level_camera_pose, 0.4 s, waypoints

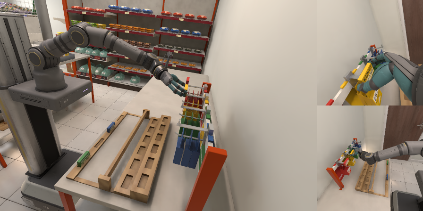R 131 225 566, 90 37 -21, -23 0 -97, 63, tips 13 2 105, 18 78 106, 4 78 105. Base. Camera 1313, 5 48 87, 99 -11 0
R533556391590537479477500403063t500500500i500500500m500500500 B500500500

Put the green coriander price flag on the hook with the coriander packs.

R530556392590537479477500403071t500496500i500503500m500503500
